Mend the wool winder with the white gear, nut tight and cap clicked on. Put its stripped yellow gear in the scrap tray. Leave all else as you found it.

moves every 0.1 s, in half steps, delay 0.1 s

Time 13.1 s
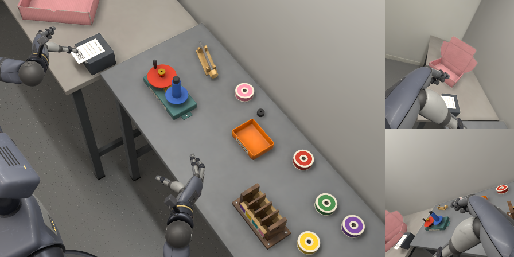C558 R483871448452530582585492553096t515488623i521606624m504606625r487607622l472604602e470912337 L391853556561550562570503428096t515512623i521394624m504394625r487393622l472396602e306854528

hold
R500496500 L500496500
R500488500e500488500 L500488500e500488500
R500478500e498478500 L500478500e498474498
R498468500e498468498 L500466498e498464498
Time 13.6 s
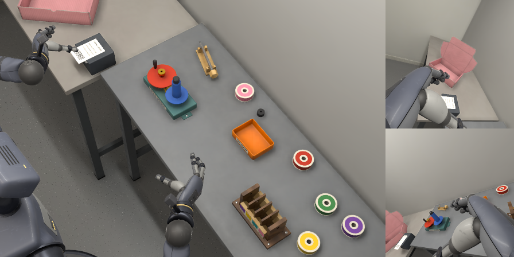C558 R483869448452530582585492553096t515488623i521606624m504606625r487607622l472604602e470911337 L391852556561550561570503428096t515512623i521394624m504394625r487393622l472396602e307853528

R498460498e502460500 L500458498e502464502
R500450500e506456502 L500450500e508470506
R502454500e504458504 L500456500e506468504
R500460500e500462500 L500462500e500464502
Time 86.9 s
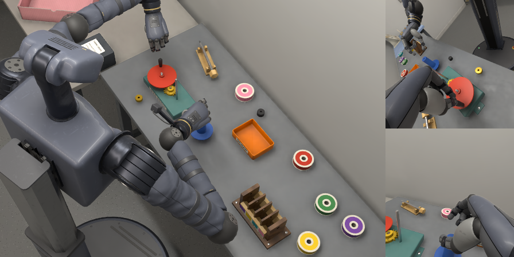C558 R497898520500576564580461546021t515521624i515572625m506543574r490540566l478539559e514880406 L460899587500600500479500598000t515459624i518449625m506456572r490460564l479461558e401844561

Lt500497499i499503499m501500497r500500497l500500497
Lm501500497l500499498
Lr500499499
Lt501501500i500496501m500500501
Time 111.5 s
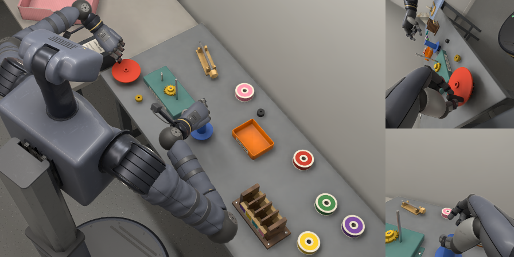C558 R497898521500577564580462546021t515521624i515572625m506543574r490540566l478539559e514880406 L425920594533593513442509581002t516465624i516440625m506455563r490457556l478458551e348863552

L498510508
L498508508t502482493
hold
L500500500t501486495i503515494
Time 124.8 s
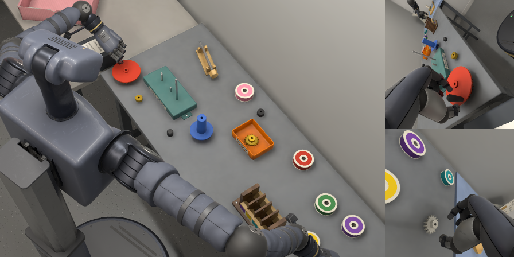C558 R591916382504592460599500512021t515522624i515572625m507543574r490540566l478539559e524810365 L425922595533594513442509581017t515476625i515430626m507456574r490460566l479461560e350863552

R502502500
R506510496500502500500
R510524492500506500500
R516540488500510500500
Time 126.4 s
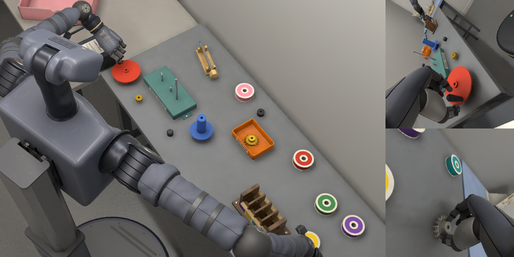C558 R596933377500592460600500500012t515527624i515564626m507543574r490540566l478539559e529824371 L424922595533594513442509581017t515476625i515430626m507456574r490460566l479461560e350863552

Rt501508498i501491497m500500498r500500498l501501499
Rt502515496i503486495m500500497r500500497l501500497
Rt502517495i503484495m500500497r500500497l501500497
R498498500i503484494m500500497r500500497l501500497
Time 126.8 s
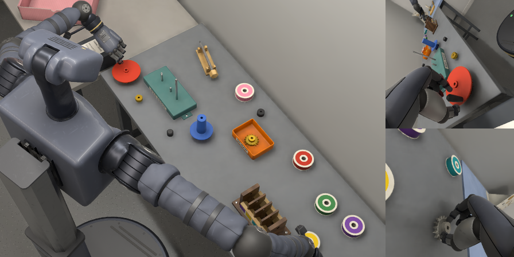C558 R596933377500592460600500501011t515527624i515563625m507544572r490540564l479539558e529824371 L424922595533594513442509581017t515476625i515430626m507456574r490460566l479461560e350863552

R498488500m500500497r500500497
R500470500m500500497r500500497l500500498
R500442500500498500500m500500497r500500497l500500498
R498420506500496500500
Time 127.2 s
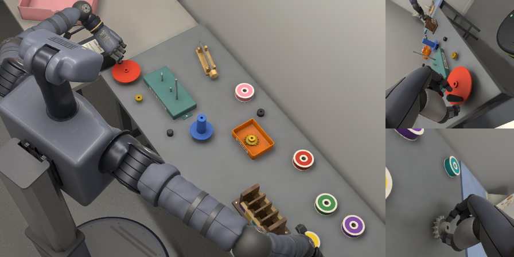C558 R596930377500592460600500501011t515528624i516563625m507544569r490540561l479539555e528822370 L425922595533594513442509581017t515476625i515430626m507456574r490460566l479461560e350863552

R494422530500492500500m500500497r500501497l500501498
R487438558500488498500
R483464576498486498500m500500497
R483484586498484498500m500501498r500501499l500501499
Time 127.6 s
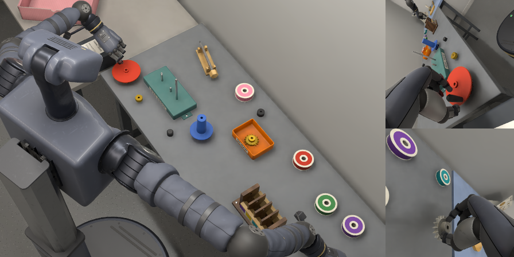C558 R595914383504592460600499507011t515528624i516563625m507544565r490540557l479540552e525811365 L424922595533594513442509581017t515476625i515430626m507456574r490460566l479461560e350863552

R482496592500484498500
R480498596500486498500
R480498600500486498500r499501499l500501499
R478498602500484500500
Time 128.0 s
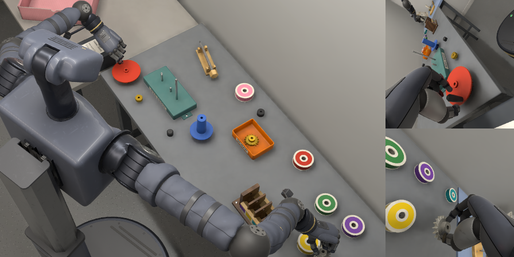C558 R591911403510591460598497519011t515528624i516563625m507545563r490541557l478541551e527815367 L425922595533594513442509581017t515476625i515430626m507456574r490460566l479461560e350863552

R476498604500484500500
R474496608500486498500
R470496612502486498500
R468498613500484500500
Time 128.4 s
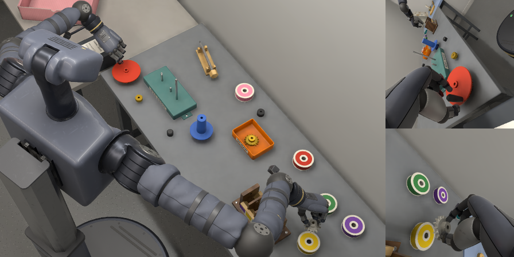C558 R586911427515591462595497530011t515528624i516563625m507545563r490542556l478542551e531824373 L424922595533594513442509581017t515476625i515430626m507456574r490460566l479461560e350863552

R466498615500484500500
R462498617500486498500e521550564
R456496619502486498500
R452496621502484500500
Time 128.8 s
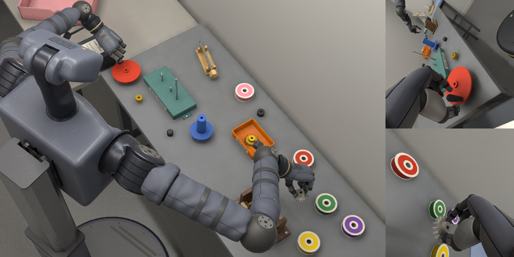C558 R579910452520591464591496540011t515528624i516563625m507545563r490542556l478542551e535836385 L424922595533594513442509581017t515476625i515430626m507456574r490460566l479461560e350863552

R448498621500484500500t502516495i502484494r500501500
R444496621500486500500
R438498619502486500500
R436498617502484500500e494536596
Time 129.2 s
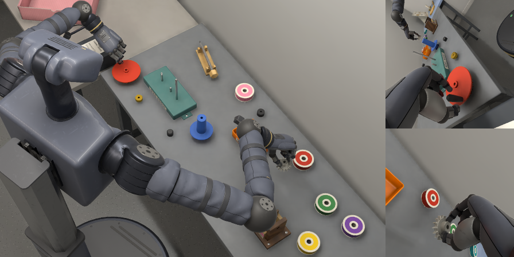C558 R567910480524591467586496551009t515529624i516562625m507545563r490543556l478542551e537848404 L424922595533594513442509581017t515476625i515430626m507456574r490460566l479461560e350863552

R432498613500484500500e490528598
R430496611500484500500e484526598
R426496607500484500500e478524596
R424496603502486498500e472520594
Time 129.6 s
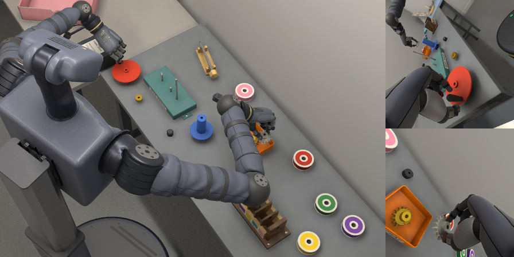C558 R551909508528591471578496562009t515529624i516562625m507545563r490543556l478542551e533856431 L424923595533594513442509581017t515476625i515430626m507456574r490460566l479461560e350863552

R424498599502486500500e468514591
R424496595500484500500
R423496589500484500500
R423496585500484500500
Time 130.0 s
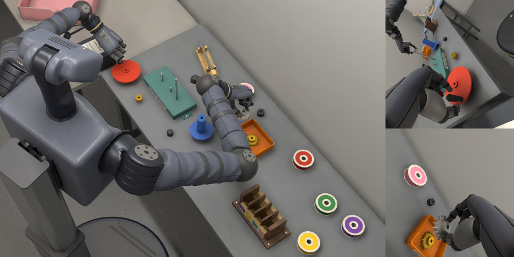C558 R536908528531591474572495569009t515529624i516562625m507545563r490543556l478542551e528859446 L424923595533594513442509581017t515476625i515430626m507456574r490460566l479461560e350863552

R425496581500486500500e455498575
R427496579500486500500e453494573
R427496575500484500500e451494567
R427498573500484500500e447494561
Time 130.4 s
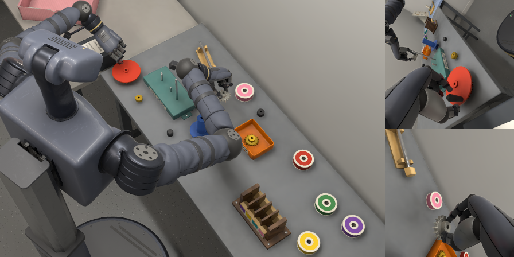C558 R520907546534591477564496577009t515529624i516562625m507545563r490543556l478542551e517859463 L424922596533594513442509581017t515476625i515430626m507456574r490460566l479461560e350863552

R431496569502484500500e447492557
R431496565500484500500e445490553
R433498563500484500500e443486553
R431500559500484502500e449470553
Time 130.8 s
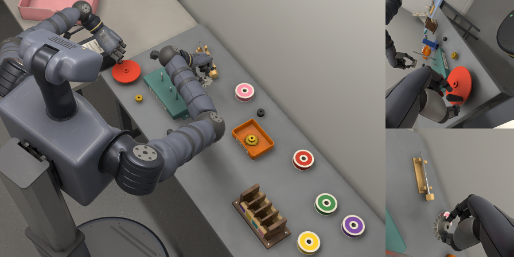C558 R504907562537591480554496584009t515529624i516562625m507545563r490543556l478542551e505857476 L424923596533594513442509581017t515476625i515430626m507456574r490460566l479461560e350863552

R421516539500486502500e453476541
R412530513500486500500e456500525
R414544481498488500500
R427546459500492500500
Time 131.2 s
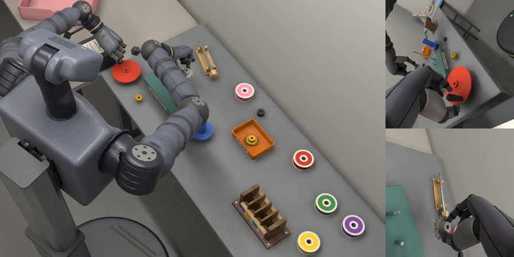C558 R484912570539591484543497590009t515529624i516562625m507545563r490543556l478542551e493855485 L424923596533594513442509581017t515476625i515430626m507456574r490460566l479461560e350863552

R449536461500496500500
R470524474
R486512488
Rt501517495i502485495
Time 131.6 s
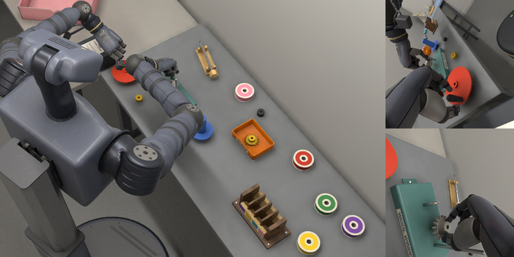C558 R474918563539591485541497591009t515529624i516562625m507545563r490543556l478542551e491860483 L424922595533594513442509581017t515476625i515430626m507456574r490460566l479461560e350863552

R500500500498498500500
hold
hold
R502498498502506504500
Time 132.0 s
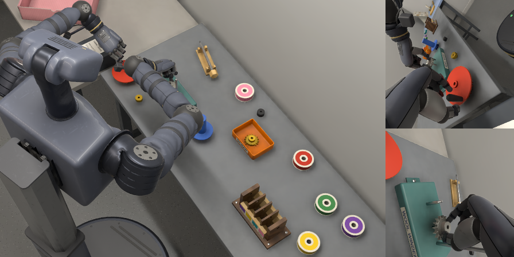C558 R474919563540591485540498592009t514529624i516562625m507545563r490543556l478542551e491860482 L424923596533594513442509581017t515476625i515430626m507456574r490460566l479461560e350863552

R504500500504510508500
R504502500502510508500
R504502498502510506500
R502502498502506504500
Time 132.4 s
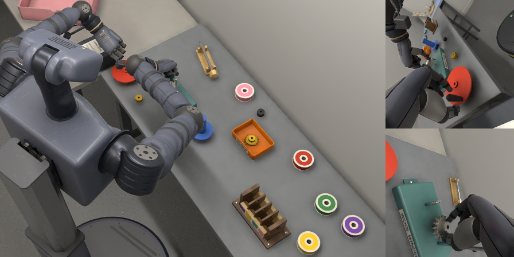C558 R474919563534593484546499589009t514529624i516562625m507545563r490543556l478542551e491861482 L424923596533594513442509581017t515476625i515430626m507456574r490460566l479461560e350863552

R500506500
R500508500
R500508500
R500506500
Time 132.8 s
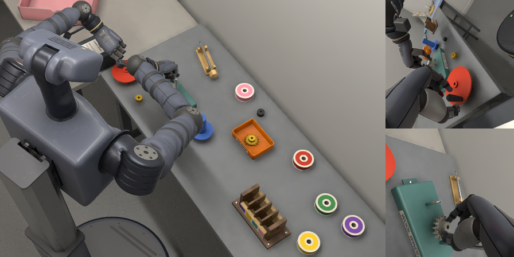C558 R475921563533593484547499588009t514529624i516562625m507545563r490543556l478542551e491861482 L424923596533594513442509581017t515476625i515430626m507456574r490460566l479461560e350863552

hold
hold
hold
R500504498
R500510500500502500500
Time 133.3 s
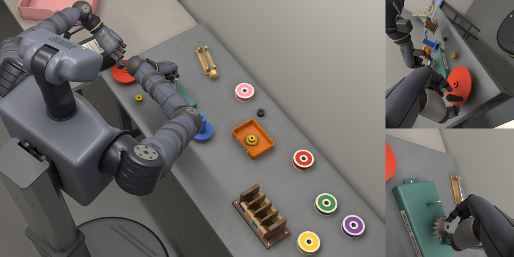C558 R474921563533593484547499588009t514529624i516562625m507545563r490543556l478542551e490861482 L424923596533594513442509581017t515476625i515430626m507456574r490460566l479461560e350863552

R500512500
R500512500498502498500
R500514500
R500512500
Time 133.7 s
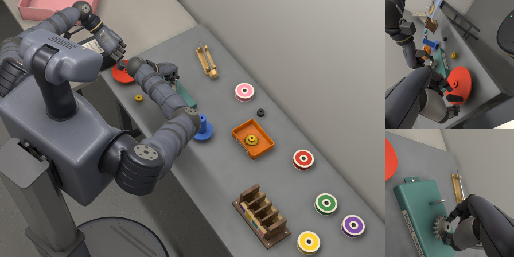C558 R475924563533593483549499587009t514529624i516562625m507545563r490543556l478542551e489862482 L424923596533594513442509581017t515476625i515430626m507456574r490460566l479461560e350863552

R500506500
hold
hold
Rt500508498i501492498 L502500500498500504500t500499500i500501500
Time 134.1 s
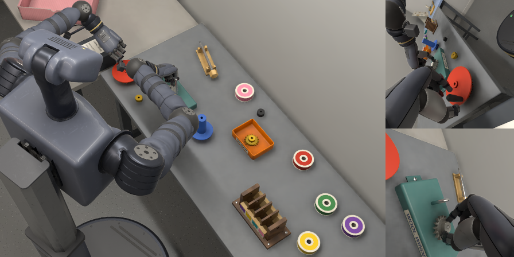C558 R474925563533593482549499587009t514529624i515562625m507545563r490543556l478542551e488863482 L424922595533594513442509581017t515476625i515430626m507456574r490460566l479461560e350863552

Rt501500500i500499500 L502500502492500508500
Rt500498500i500501500 L504502504486500514500
Rt500497500i500503500 L506502504480500522500
Rt500497500i500504500 L506502504476502526500
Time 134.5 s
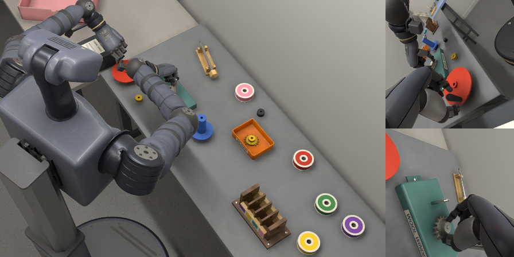C558 R474925563533593482549499587012t514527624i515563625m507545563r490543556l478542551e488863482 L425923596525597505441511580016t515475625i515431626m507456574r490460566l479461560e354863554

Rt500501500i500500499 L506500506478502524500
R500488500500502502500t500493500i500508500m500499503r500499502l500499502 L506500504484500518500
R500472498502502502500t501491500i500511500m500499507r500499504l500499503e516488502 L502500502490500512500
R502448498506504504500i500510501m500498507r500497505l501498506e528482500 L500500500
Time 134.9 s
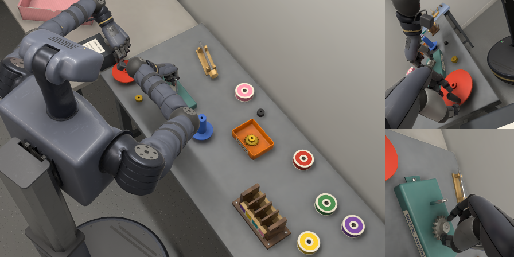C558 R474924563532593482550499587019t514522624i515569625m507544565r490542557l478541552e488863482 L425923596510599490440514579016t515475625i515431626m507456574r490460566l479461560e369860559

R502426494510508508500m499500506r500499506l501499504e536480497
R510414484514510512500m499500504e556472489 L500498498500500500500
R521420466518514516500m500501503r500501503l500500502e572470477
R531442448526520522500r500500502e579496449
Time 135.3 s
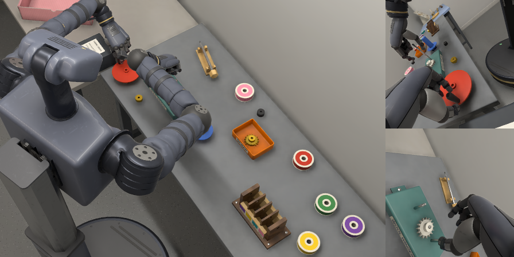C558 R476908561525596489555495583028t515516624i515577625m506543573r490541564l478540556e497858481 L425923596508599489440514579016t515475625i515431626m507456574r490460566l479461560e371859559

R537468435534526529500m500500501r500500502l500500502e577526419
R545492421537530533500e570552391
R549504411537530533500
R552510407539530533500l501499501
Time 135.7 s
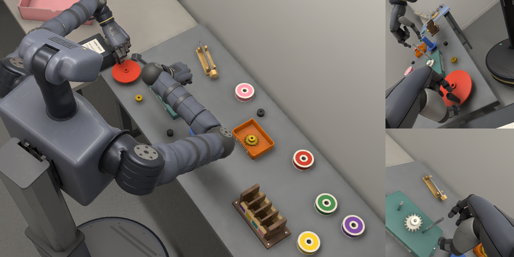C558 R484902546503599512572489569029t515516624i515577625m506543574r490541566l478540559e514862464 L425923596508599489440514579016t515475625i515431626m507456574r490460566l479461560e371859559

R552512407539530533500 L500500500
R552514407537530533500
R550514409537528533500e524508348
R543512415536526531500e516494360
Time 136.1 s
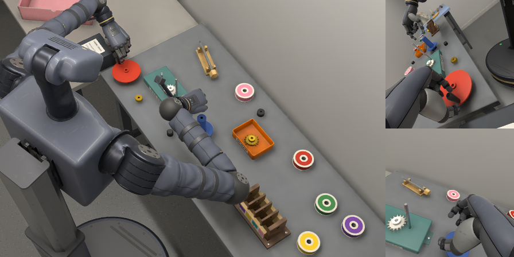C558 R494904527486590542588492547029t515516624i515577625m506543574r490541566l479539560e523871432 L425923596508599489440514579016t515475625i515431626m507456574r490460566l479461560e371859559

R537510427532524527500e506488378
R527508446522518518500
R517506468514510510500
R508504488506504506500
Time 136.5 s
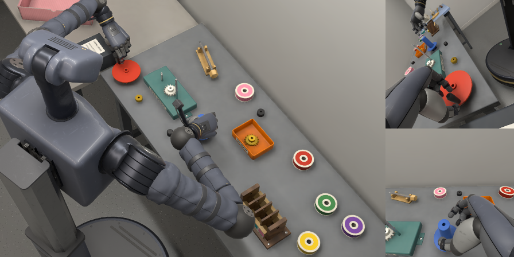C558 R501905513479576562595499532029t515516624i515577625m506543574r490541566l479539560e525869406 L425923596508599489440514579016t515475625i515431626m507456574r490460566l479461560e371859559

R502502498
R500500500
hold
R500502500
R502510504
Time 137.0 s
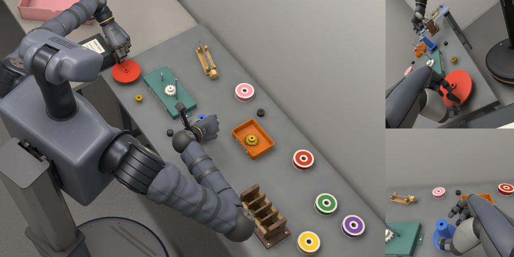C558 R502905513479574563595501531029t515516624i515577625m506543574r490541566l479539560e525868403 L425923596508599489440514579016t515475625i515431626m507456574r490460566l479461560e371859559

R502520510
R504536516
R508546520500500498500
R506544520e490516516
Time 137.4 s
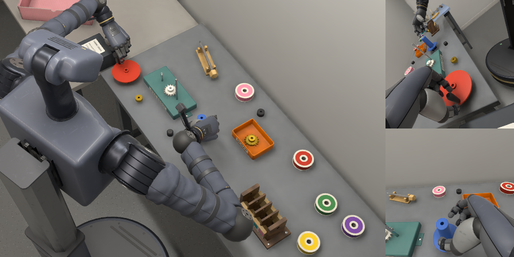C558 R502910515479574563595501531029t515516624i515577625m506543574r490541566l479539560e524870404 L425923596508599489440514579016t515475625i515431626m507456574r490460566l479461560e371859559

R502536516e492512516
R500526512
R498518508t500504500i500496500
Rt500505500i500495500
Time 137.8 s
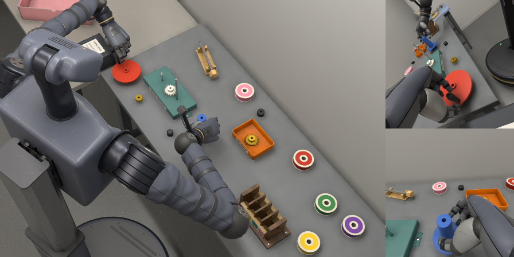C558 R503918519479574563595500532029t515516624i515577625m506543574r490541566l479539560e522873407 L425923596508599489440514579016t515475625i515431626m507456574r490460566l479461560e371859559

R500502500i500495500
R500500500t500504500i500495500
Rt500503500i500495500
Rt500503500i500495500
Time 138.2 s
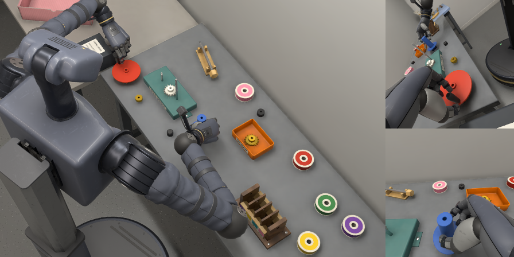C558 R503919519479575563595500532021t515521624i515571625m506543574r490541566l479539560e521874407 L425923596508599489440514579016t515475625i515431626m507456574r490460566l479461560e371859559

Rt500504500i500495500
Rt500502500i500497499
Rt501508498i501491497m500500498r500500498l500500498
Rt501515496i502485495m500500497r500500497
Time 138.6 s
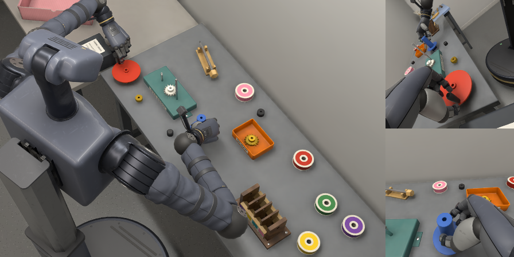C558 R503919519479575563595500531018t515523624i515568626m506543574r490541566l479539559e521874408 L425923596508599489440514579016t515475625i515431626m507456574r490460566l479461560e371859559

Rt501517496i502484496m500500497r500500497l501500497
R500498500t501517496i502484496m500500497r500500497
R500488500m500500497r500500497l501501497
R500474500i502484495m500500497r500500497
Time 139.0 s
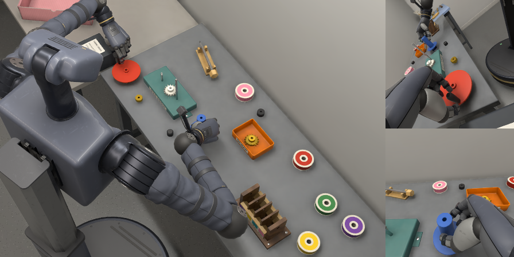C558 R503919519479575563595500532016t515524624i515567625m506543570r490540562l479539556e521873408 L425923596508599489440514579016t515475625i515431626m507456574r490460566l479461560e371859559

R500452500500502500500m500500497r500500497l500500498
R498432502m500500497r500501497l500500498e518482510
R490418514500502500500e518486526
R480416528500504500500t502517496m500500497r500501498l500501498e509496548
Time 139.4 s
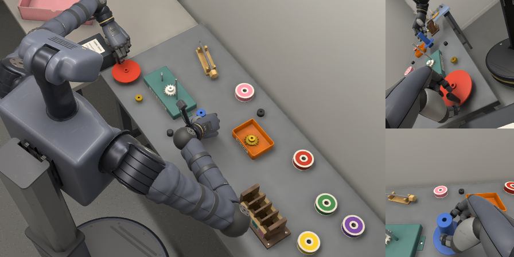C558 R503907520480575564595500530016t515524624i515566625m506544566r490541558l479540553e524871410 L425923596508599489440514579016t515475625i515431626m507456574r490460566l479461560e371859559

R467424545500506500500e495510576
R459434559500508500500e480520596
R455444567500510500500m500501499r499501499l500501499e470520608
R453450571500510502500e464512609
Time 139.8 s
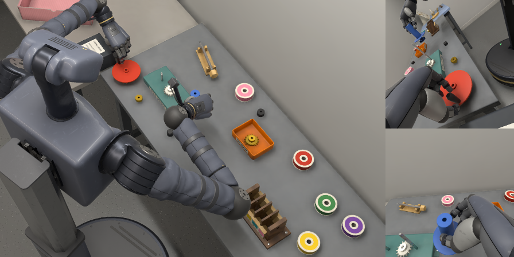C558 R495891530483574565597500525016t515524624i515566625m506544564r490541557l479541552e521874430 L425923596508599489440514579016t515475625i515431626m507456574r490460566l479461560e371859559

R453452571500508500500e460504609
R455452569500508500500e456496603
R457462563500508500500e456492591
R461476553500508500500e459492573
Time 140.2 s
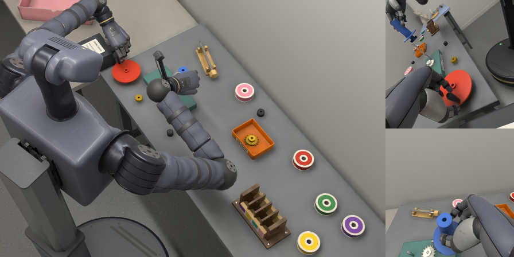C558 R487882544487575565598500520017t515524624i515566625m506544563r490542556l478542551e514874448 L425923596508599489440514579016t515475625i515431626m507456574r490460566l479461560e371859559

R475498532
R492514512500502500500
R502514500
hold
